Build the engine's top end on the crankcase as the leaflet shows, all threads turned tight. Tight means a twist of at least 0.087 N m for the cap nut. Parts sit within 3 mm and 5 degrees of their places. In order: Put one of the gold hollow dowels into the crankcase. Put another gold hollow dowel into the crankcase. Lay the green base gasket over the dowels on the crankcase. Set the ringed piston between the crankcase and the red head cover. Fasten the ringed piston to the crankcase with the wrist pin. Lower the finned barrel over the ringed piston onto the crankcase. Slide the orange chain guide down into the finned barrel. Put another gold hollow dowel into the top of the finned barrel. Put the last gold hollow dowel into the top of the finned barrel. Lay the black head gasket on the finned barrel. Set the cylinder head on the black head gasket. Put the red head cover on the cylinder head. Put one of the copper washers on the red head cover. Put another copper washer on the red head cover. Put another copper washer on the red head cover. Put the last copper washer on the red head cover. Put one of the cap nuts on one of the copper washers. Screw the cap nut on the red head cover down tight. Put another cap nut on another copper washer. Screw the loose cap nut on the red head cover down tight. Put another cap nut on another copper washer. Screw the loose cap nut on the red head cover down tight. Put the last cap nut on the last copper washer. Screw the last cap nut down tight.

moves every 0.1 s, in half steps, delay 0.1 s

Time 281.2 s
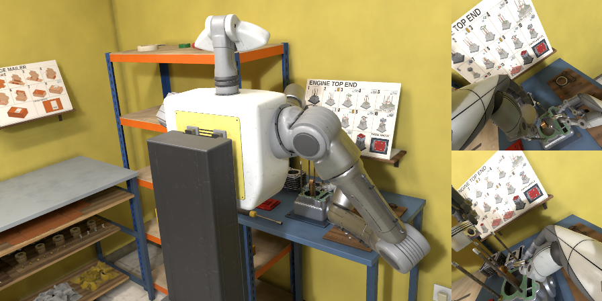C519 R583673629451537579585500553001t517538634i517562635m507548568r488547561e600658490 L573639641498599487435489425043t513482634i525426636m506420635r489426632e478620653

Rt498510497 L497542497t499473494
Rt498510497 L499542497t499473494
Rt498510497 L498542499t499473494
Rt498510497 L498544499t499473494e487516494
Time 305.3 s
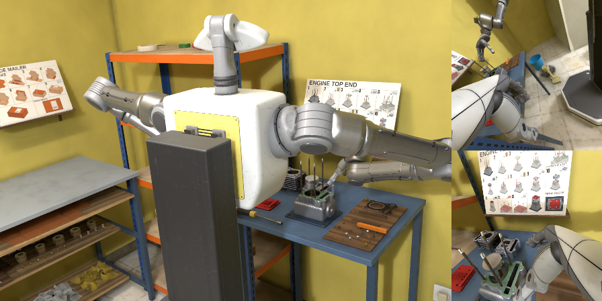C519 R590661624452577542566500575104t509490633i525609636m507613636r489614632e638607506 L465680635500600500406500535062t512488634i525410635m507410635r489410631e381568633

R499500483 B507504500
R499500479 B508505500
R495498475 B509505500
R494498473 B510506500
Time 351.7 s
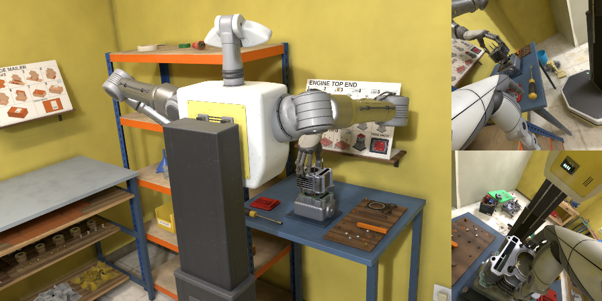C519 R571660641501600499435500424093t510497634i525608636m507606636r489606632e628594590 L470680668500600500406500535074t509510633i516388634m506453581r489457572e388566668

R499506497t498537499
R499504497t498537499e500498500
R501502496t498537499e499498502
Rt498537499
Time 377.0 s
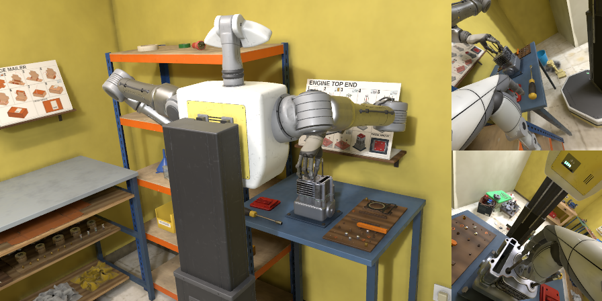C519 R572664641499600497434497425020t516536633i525574635m507571635r489601631e627598590 L470680668500600500406500535074t509510633i516388634m506453581r489457572e388566668

Rt494463501i500529501m500532501r500504500
Rt495466499i500524499r500504500
Rt496474498m500519498
Rt499490499m500507499
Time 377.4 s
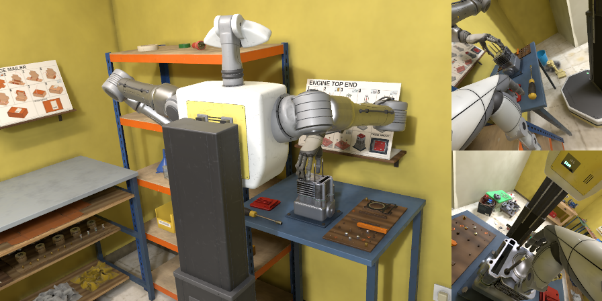C519 R572664641500600497434497425088t510499634i525603636m507602636r489605631e627597590 L470680668500600500406500535074t509510633i516388634m506453581r489457572e388567668

R501500496t500498500
R499498496
R497490495501500498500r500499500
R497482495t500501500
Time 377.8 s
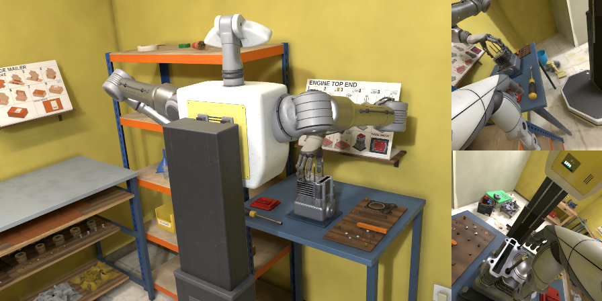C519 R572663641500600497434498425092t510497634i525604635m507605635r489606631e627597590 L470680668500600500406500535074t509510633i516388634m506453581r489457572e388566668

R499476496503500499500
R499470496503500499500
R499458496503500499500
R501446496
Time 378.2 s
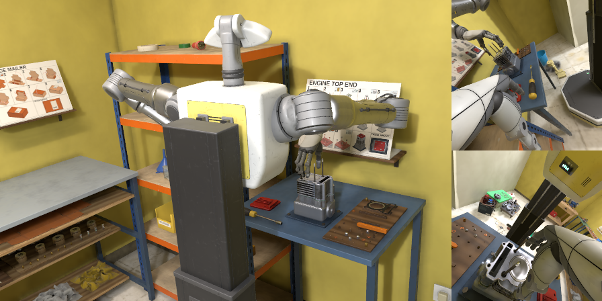C519 R571657641501600498434500425091t510498634i525604635m507605635r489605631e628593590 L470680668500600500406500535074t509510633i516388634m506453581r489457572e388566668

R501442496502498501500
R499444496
R499456497502500501500e504470501
R501470498
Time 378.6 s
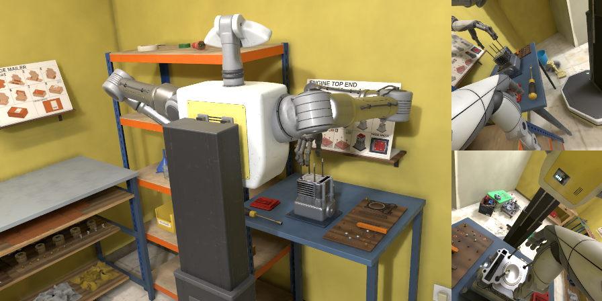C519 R571645641501600500435501424091t510498634i525604635m507605636r489605631e630587590 L470680668500600500406500535074t509510633i516388634m506453581r489457572e388566668

R501482496
R501492496
hold
hold
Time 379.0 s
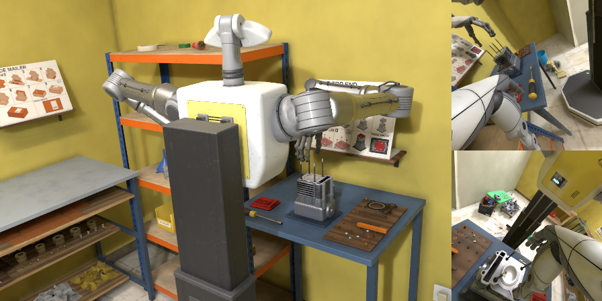C519 R572643641501600500435501424091t510498634i525604635m507605636r489605631e630585590 L470680668500600500406500535074t509510633i516388634m506453581r489457572e388566668

R499498496
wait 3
Rm500499500
Rt500498500i498503500m499485498r499492500
Rt499495500i495505500m498457481r499463491
Rt499493499i493506499m499449461r500442467
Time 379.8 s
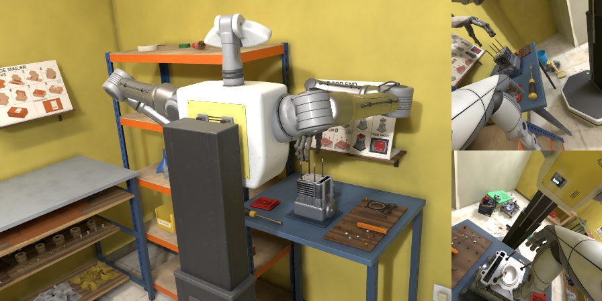C519 R571643641501600500435501424086t510495634i523608635m505586632r488592631e630585590 L470680668500600500406500535074t509510633i516388634m506453581r489457572e388566668

Ri494504499m501461449r501451447
Rr502475451
Rr501494475
Rt500499500r501499493
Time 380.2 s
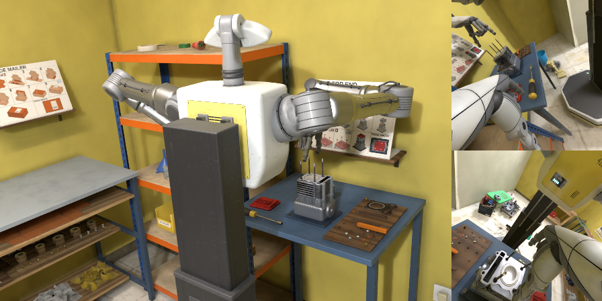C519 R571643641501600500435501424073t509490633i517612634m506548582r489543575e630585590 L470680668500600500406500535074t509510633i516388634m506453581r489457572e388566668

Rr500501496
hold
hold
hold
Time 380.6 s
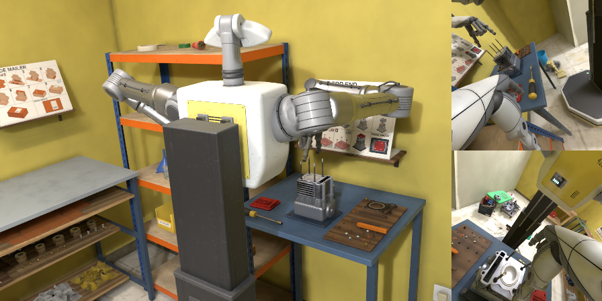C519 R571643641501600500435501424074t509490633i517612634m506547581r489544572e630585590 L470680668500600500406500535074t509510633i516388634m506453581r489457572e388566668

R506500494500506500500t500502501i499495501
R513504487498514499500t501506501i500491501
R519508479495524496500t502509501i500489501
R523510474495530496500t502510500i500489500
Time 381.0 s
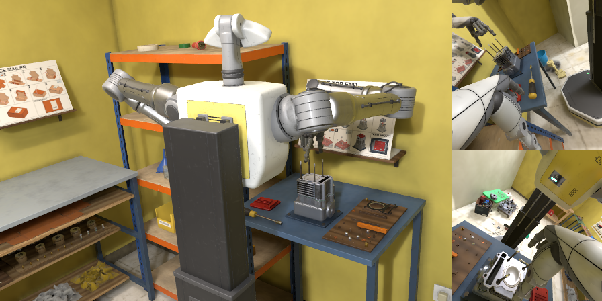C519 R574644639502600498427500432065t509494634i516603635m506547581r489544571e632585586 L470680668500600500406500535074t509510633i516388634m506453581r489457572e388566668

R526510473495534496500t501507500i500490498
R528510473492534498500i500489495
R528512473492534498500t501502498i500490491
R528512473495536496500t501506499i500490490
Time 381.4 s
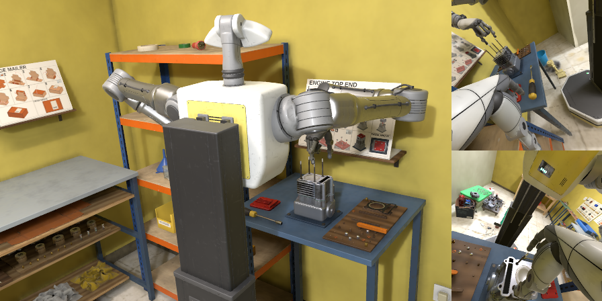C519 R580647633503600492412499453050t511502634i516588630m506547581r489544571e638586576 L470680668500600500406500535074t509510633i516388634m506453581r489457572e388566668

R528512471495536496500t502509496i501490493e524492453
R528510471492534498500t502510493i501490497e521492454
R528510473492534498500t503510491i501490500
R530512474494536498500t502510492i500495500
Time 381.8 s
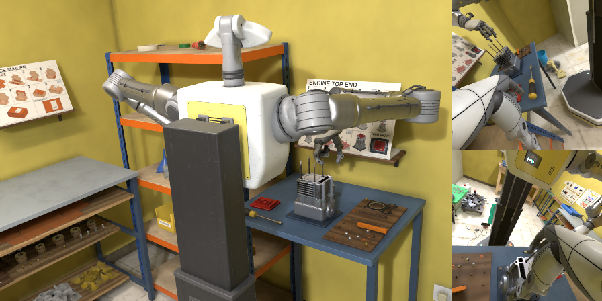C519 R586649628503599486402500478031t513514627i517576624m506547581r489544571e643585566 L470680668500600500406500535074t509510633i516388634m506453581r489457572e388566668

R528512471494536500500t502510495i500495500
R528510471493534502500t501509498i500496500
R530512474493534502500t501507499
R530512474494534500500t501506500
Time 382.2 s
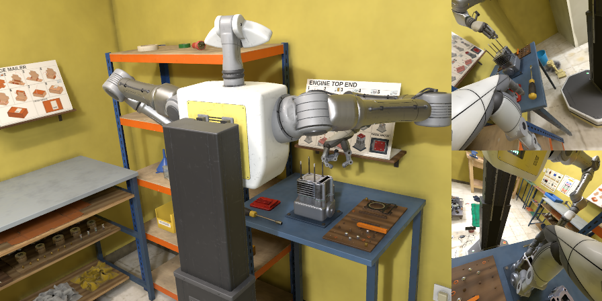C519 R592652622498598480400499505018t515525622i518571624m506547581r489544571e646586554 L470680668500600500406500535074t509510633i516388634m506453581r489457572e388566668

R528512471492536499500t500503500
R528512471493536502500t501504500e507494452
R530514474493534502500t500501500i500497499m500500499e507492452
R530516474493534502500t500505499i501494498m500500498r500500498
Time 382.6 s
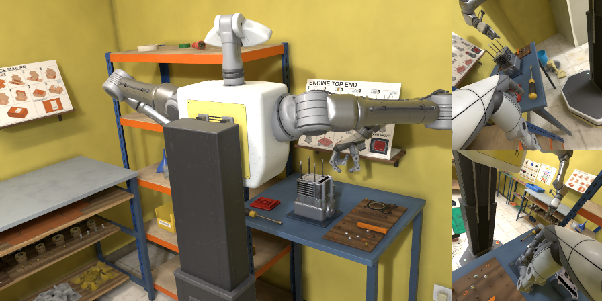C519 R598655617491597475405500532013t516529622i518570624m506547580r489544571e648584542 L470680668500600500406500535074t509510633i516388634m506453581r489457572e388566668

R527518475493534502500t500502500i500499500m501500500r500499500
R525518476495536503500i500501500m500500501
R525524476494536504500r500500501
R525526476494536504500
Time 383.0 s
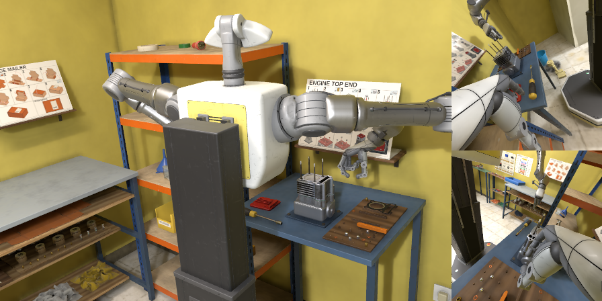C519 R604660612482595474417500556011t517531622i518569624m507547580r489543571e649585532 L470680668500600500406500535074t509510633i516388634m506453581r489457572e388566668

R522526478494534504500
R522526478496534505500
R522528478496536505500e497496463
R522528478496536505500e497496465
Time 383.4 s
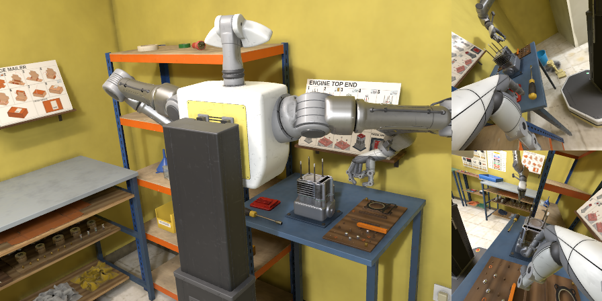C519 R608666607471593476435500576011t517531622i518570623m507547580r489544571e648585522 L470680668500600500406500535074t509510633i516388634m506453581r489457572e388566668

R522528478496536505500
R521528475496534505500
R523526476498534506500
R522528478498536506500
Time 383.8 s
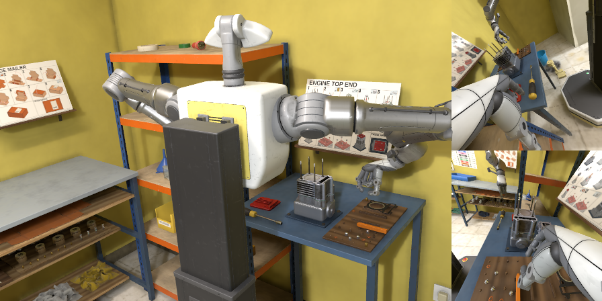C519 R613672603461591482458500591011t517531622i518570623m507547580r489544571e647585514 L470680668500600500406500535074t509510633i516388634m506453581r489457572e388567668

R522528478498536508500
R521528475498534508500
R521528475500534506500
R520528477500536506500
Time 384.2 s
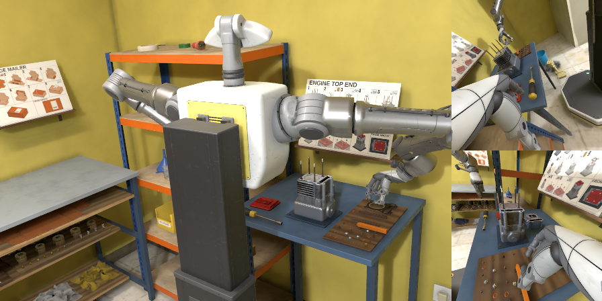C519 R618679599453588493484500599011t517531622i518570623m507547580r489544571e645585506 L470680668500600500406500535074t509510633i516388634m506453581r489457572e388567668

R520528477500536506500
R520528477500536506500
R521528475500536506500e495496484
R521526475502534507500
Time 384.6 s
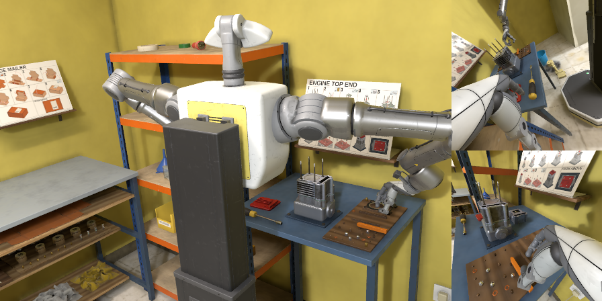C519 R622685594448585506511500599011t517531622i518570623m507547580r489544571e643585501 L471680668500600500406500535074t509510633i516388634m506453581r489457572e388567668

R521528475502534507500
R519528475503536505500
R518528476503536505500
R518528476502534507500
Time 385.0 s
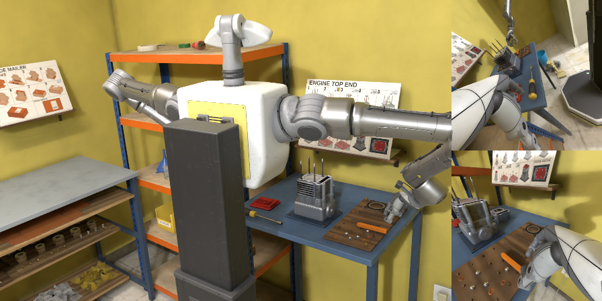C519 R627691590447582522538500593011t517531622i518570623m507547580r489544571e642586497 L471680668500600500406500535074t509510633i516388634m506453581r489457572e388567668

R518528476502534507500
R518524478503532505500
R512518483503522503500
R506510489502512501500
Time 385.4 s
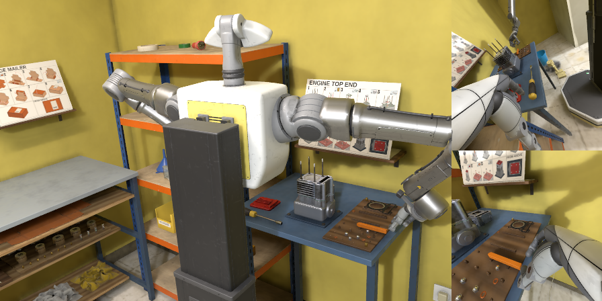C519 R631697587449579535557500582011t517531622i518570623m507547580r489544571e640589494 L471680668500600500406500535074t509510633i516388634m506453581r489457572e388567668

R502504494500508500500
R501500498
hold
R499500497500500500500
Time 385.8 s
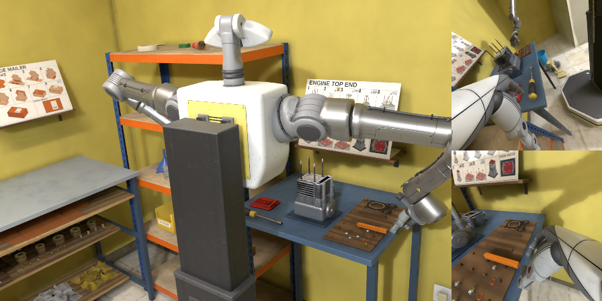C519 R631697586451579537560500580011t517531622i518570623m507547580r489544571e641589495 L471680668500600500406500535074t509510633i516388634m506453581r489457572e388567668

hold
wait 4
R497498501
hold
hold
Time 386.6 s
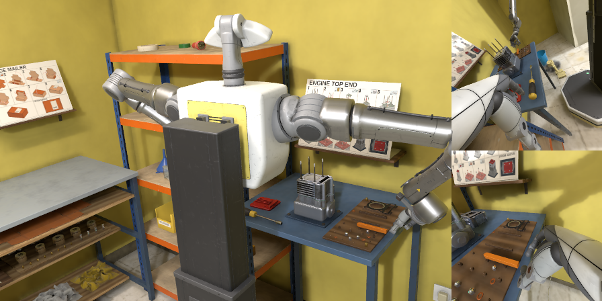C519 R631697586451579537560500580011t517531622i518570623m507547580r489544571e641589495 L471680668500600500406499535074t509510633i516388634m506453581r489457572e388567668

hold
R486508510500504500500
R475516519500506500500
R477518520500504500500
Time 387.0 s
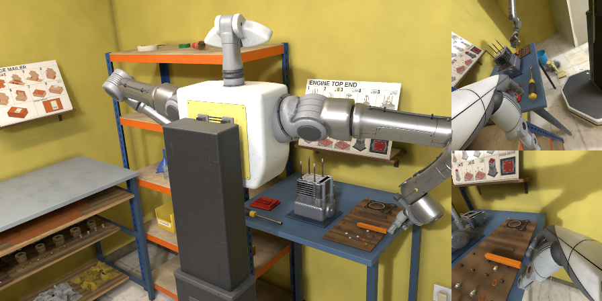C519 R629699588451579538561500579011t517531622i518570623m507547580r489544571e641589497 L470680668500600500406499535074t509510633i516388634m506453581r489457572e388567668

R483516513500502500500
R487516506
R493514502
R496508501
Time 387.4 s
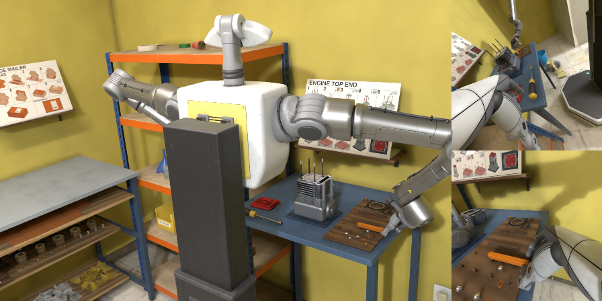C519 R626703591452579538563500578011t517531622i518570623m507547580r489544571e643593502 L471680668500600500406500535074t509510633i516388634m506453581r489457572e388567668

hold
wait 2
Rt500503500i500497500
Rt501505500i500495500
hold
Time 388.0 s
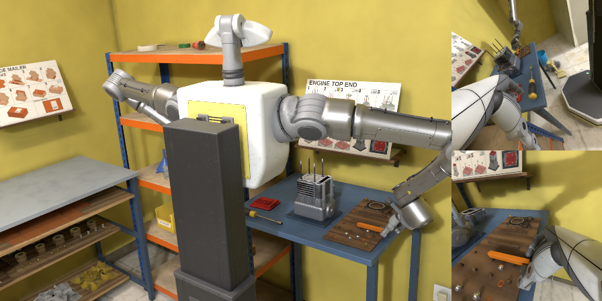C519 R625703591452579538563500578009t517533622i518568624m507547580r489544571e643593502 L470680668500600500406500535074t509510633i516388634m506453581r489457572e388567668

Rt501505500i501495500
Rt501505500i501495500
Rt501505500i501495500
Rt500501500i500499500
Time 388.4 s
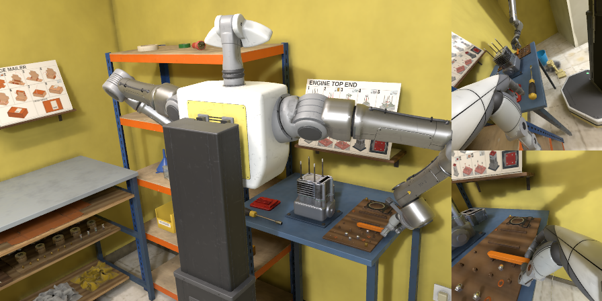C519 R626703591452579538563500578001t518538622i519563624m507547580r489544571e643593502 L470680668500600500406500535074t509510633i516388634m506453581r489457572e388567668

Rt500503499i500496498m500500499
Rt501507497i501493496m500500497r500500497
Rt501510496i502490495m500500496
Rt501509496r500500497
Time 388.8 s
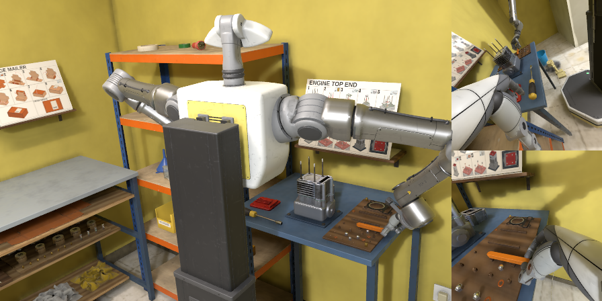C519 R626703591452579538563500578000t518539622i519562623m507547578r489544570e643593502 L470680668500600500406500535074t509510633i516388634m506453581r489457572e388567668

Rt501509497m500500497r500500497
Rt501509497i501491496m500500497r500500497
Rt501509497m500500497r500500497
Rt501509497m500500497r500501497
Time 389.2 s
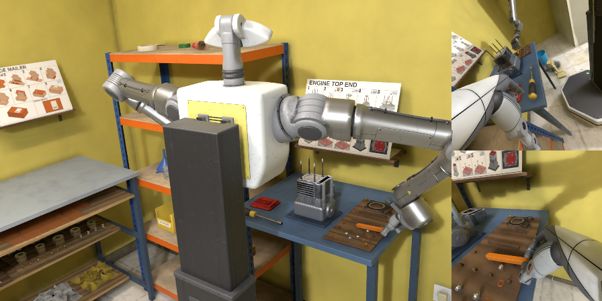C519 R626703591452579538563500578000t518540622i520562623m507547574r489544566e643593502 L471680668500600500406500535074t509510633i516388634m506453581r489457572e388567668

R499490497
R499478497t501509497m500500497r500501497
R498470499
R497468501500498500500t501509497m500500497r500501498
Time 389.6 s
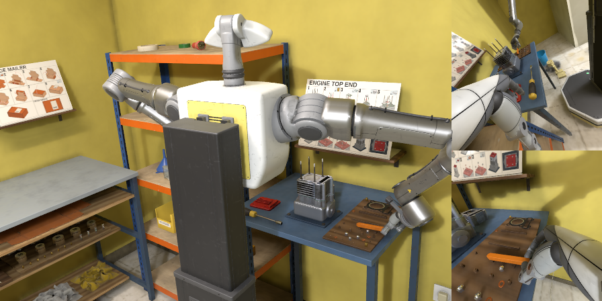C519 R625701591452579538563500578000t518540622i519562623m507547571r489545562e643590502 L471680668500600500406499535074t509510633i516388634m506453581r489457572e388567668

R495470503497490495500
R489472507495478490500t501509497m500501498r500501499
R487472513494472487500
R485472514494468487500
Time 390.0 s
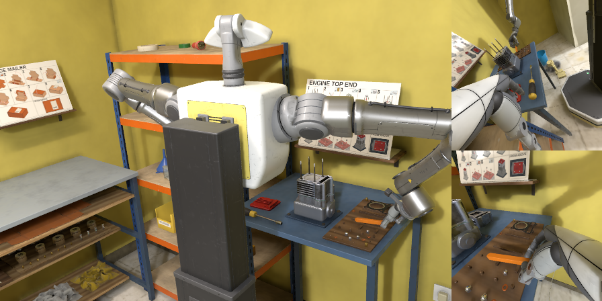C519 R624695592452582531554499584000t518540622i519562623m507548568r489546561e645582507 L470680668500600500406499535074t509510633i516388634m506453581r489457572e388567668

R481470513494466487500
R481468513492466485500
R481468513493466483500
R483470513495466484500
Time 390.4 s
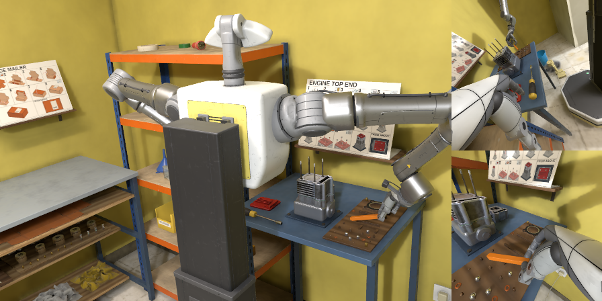C519 R621688595456589516531499595000t518540622i519562623m507548568r489546561e648570518 L471680668500600500406499535074t509510633i516388634m506453581r489457572e388567668

R483470513495466484500
R481470513497466484500
R480470510499466485500
R480472510499466485500
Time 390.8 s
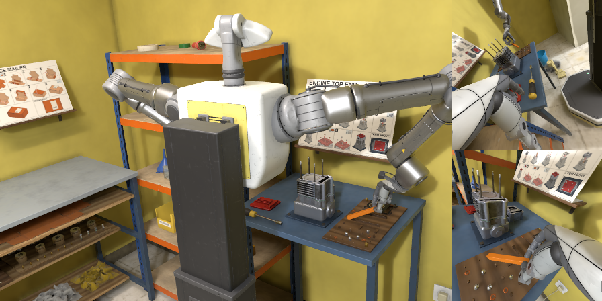C519 R617682597466594504506499600000t518540622i519562623m507548568r489546561e648560529 L470680668500600500406499535074t509510633i516388634m506453581r489457572e388567668

R480470510499466483500
R482470511501466484500
R480470510501466484500
R480472510503466484500
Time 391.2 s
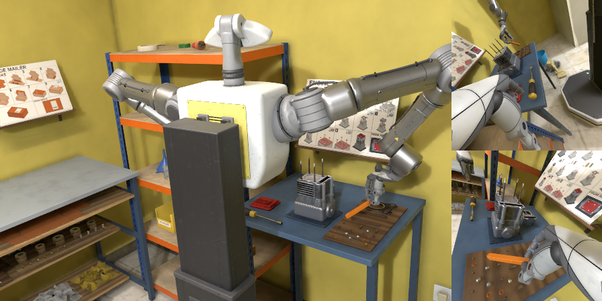C519 R614676600478597497480499598000t518540622i519562623m507548568r489546561e645549540 L470680668500600500406499535074t509510633i516388634m506453581r489457572e388567668

R480472510505466485500
R480472508505468485500
R481472506507468485500
R481470506509466486500
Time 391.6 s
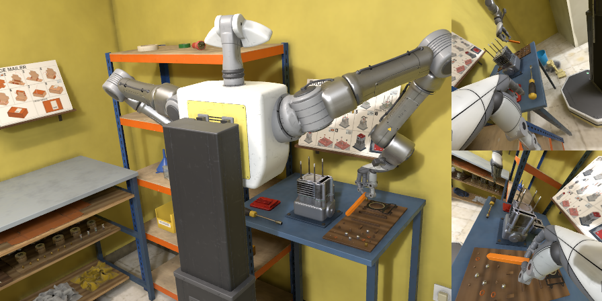C519 R610670602491600496456499590000t518540622i519562623m507548568r489546561e642541547 L470680668500600500406500535074t509510633i516388634m506453581r489457572e388567668

R481470506509466486500
R481472506509468486500
R481474506511468487500
R483472507512466489500
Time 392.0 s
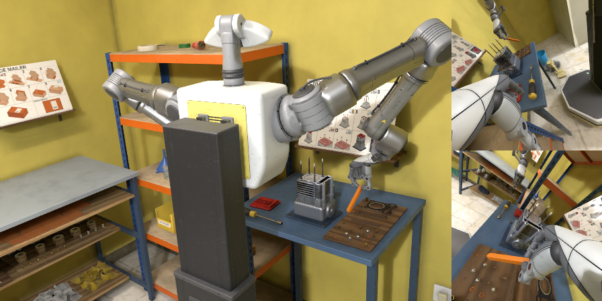C519 R606664604502600503435499576000t518540622i519562623m507548568r489546561e639535551 L470680668500600500406500535074t509510633i516388634m506453581r489457572e388567668

R482472505512466489500
R484472505514468490500
R484472505513468492500
R484472505513466492500
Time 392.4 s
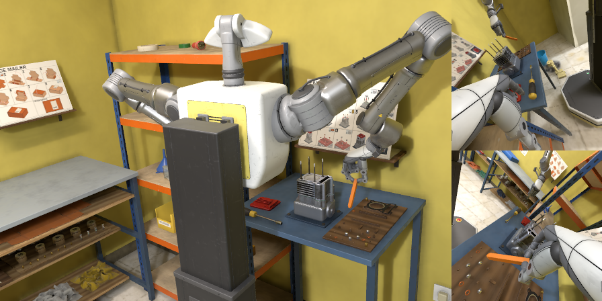C519 R603658607509599514418499557000t518540622i519562623m507548568r489546561e638532547 L470680668500600500406500535074t509510633i516388634m506453581r489457572e388567668

R484474505515466492500
R481478506515468492500e514520464
R479480508516468495500e516530463
R479480508516468497500
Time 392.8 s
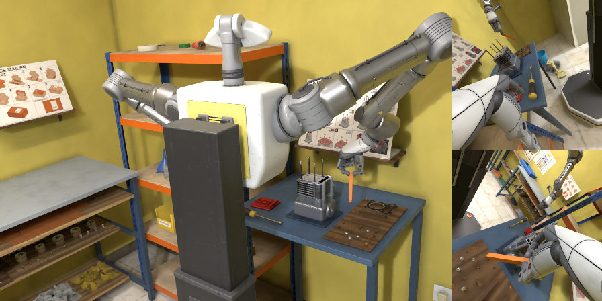C519 R599653609510596527406500534000t518540622i519562623m507548568r489546561e640535540 L470680668500600500406500535074t509510633i516388634m506453581r489457572e388567668

R479482508516468497500
R478484510518466497500
R475486511517466499500
R477488512516466501500
